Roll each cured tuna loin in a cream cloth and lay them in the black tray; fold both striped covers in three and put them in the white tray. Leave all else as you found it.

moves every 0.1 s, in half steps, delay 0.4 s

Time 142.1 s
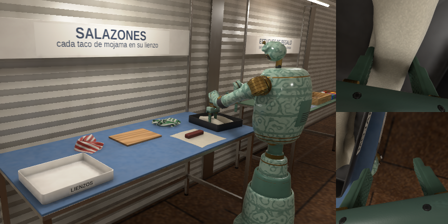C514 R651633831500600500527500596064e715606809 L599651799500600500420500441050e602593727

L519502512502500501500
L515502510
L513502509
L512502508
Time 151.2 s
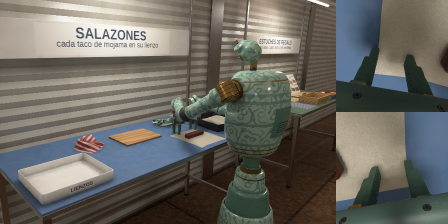C514 R553653758500600500430500572038e619606728 L522655729500600500570500429040e533599657

L500508500500500500496
hold
hold
hold
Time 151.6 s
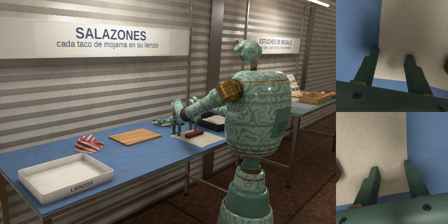C514 R553656757499600501430499572038e619606727 L523657729500600500570500429039e534599658

hold
L498508499502500501503
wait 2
L500508500499500502497
hold
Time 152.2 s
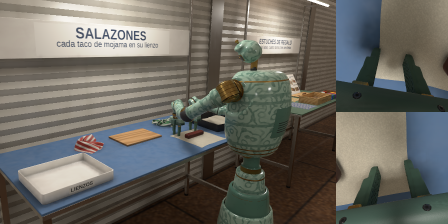C514 R553656757500600501430499571038e619606727 L523657729500600500570500428036e534599658

hold
hold
hold
R500508500500500500494 L498508499500500500496
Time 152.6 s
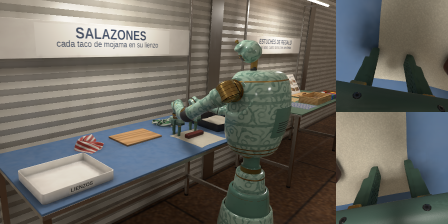C514 R553656757500600500430499571038e619606727 L523657729500600500570500428039e534599658

hold
R502508501 L498508499
hold
R502508501500500500495 L498508499500500500494
L499508497
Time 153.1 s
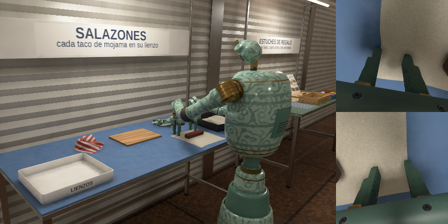C514 R553656757500600500430499571033e619606727 L523657729500600500570500428033e534599658

R502508501500502500493 L501508498501500503493
R503508499 L502508496
R505508498500500500494 L502508496500498500494
R506508496 L503508495
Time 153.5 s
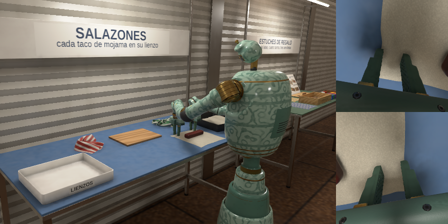C514 R553656757499600500430499571028e619606727 L523657729500600500569500428028e534599658

R506508496501500498495 L503508495500500500495
R507508495 L504508493
R509508496498500499497 L505508491500500500497
R510508494498500499500 L505508491
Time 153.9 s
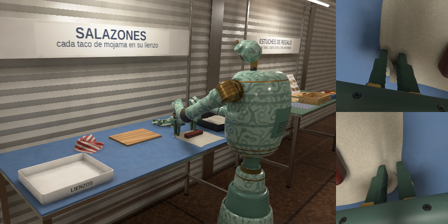C514 R553656757499600500430499572015e619607727 L523657729500600501570501429015e534600657

R510508494501500498495 L505508491
R510508494 L507508490497500501495
R510508494 L507508490
R507508495498500499500
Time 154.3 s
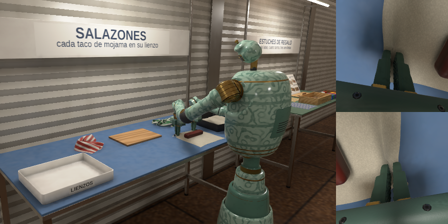C514 R554656756499600500430499572006e620608726 L524657728500600501570501428007e533601655

R505508498 L501508494
hold
hold
R504496500502500501500 L500496496501500503500
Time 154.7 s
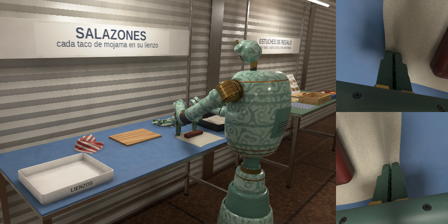C514 R555656755499600501430499572002e622610726 L526657727499600501570501428002e533602654

R503482499504500502500e512504508 L501482494503500504500
R501470498505500503500e511502513 L503470495504500505500
R505466496504500505500 L505466494504500505500
R508466493506500505500 L507468490505500507500
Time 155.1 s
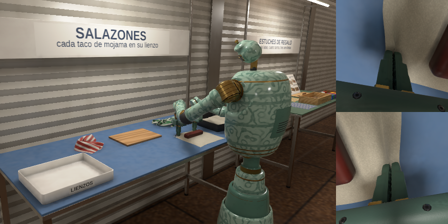C514 R555656754499600500430499572002e622610726 L526657726499600501570501428002e533602654

R512466490510500507500 L511466488507500508500
R514468485509500509500 L515468483509500509500
R519470481509500509500 L519470481509500509500
R523476478511500510500 L523476478511500510500
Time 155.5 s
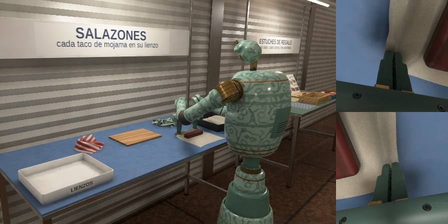C514 R556650754496600504430494571002e625612727 L526651725496600505570506428002e531603651

R525480477511500510500 L524482474511500510500
R527486473511500510500 L525486473510500512500
R525490473512500511500e539522493 L524490474510500512500
R524496476511500510500 L524498476511500510500
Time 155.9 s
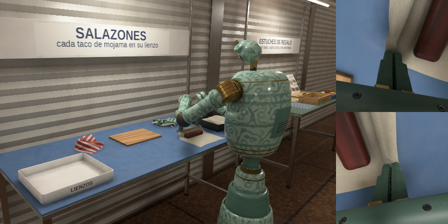C514 R559643750488599512431484571002e630615728 L530644722489599512569516429002e528604645

R523502478511500510500 L523504478511500510500
R520510479509500509500 L522508480508500511500
R519514481511500510500 L519512481508500511500
R519520481514500512500 L519520481511500513500
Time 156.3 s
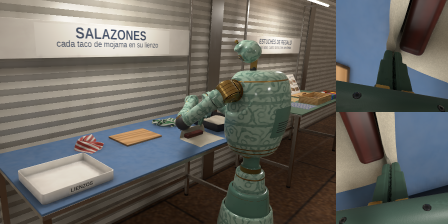C514 R565640745480596520433472569002e639621727 L535641716481596520567528431002e527606638

R519522481516500513500 L519524481513500514500
R514514487 L511514488511500510500
R505504496503500504500 L505504496
hold
